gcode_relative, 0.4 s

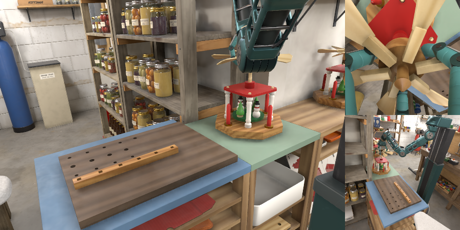R 521 -239 1058, -1 0 -100, -46 89 1, 64, tips 0 -40 152, 35 20 152, -35 20 152. Base. Camera -216 317 1213, 88 -30 -36, -35 -94 -6

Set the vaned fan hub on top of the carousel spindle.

G91 G1 X0.6 Y-7.6 Z-6.0 A0.3 B0.1 C-0.7 S49.6
M100 (middle) 0.4 1.3 0.0
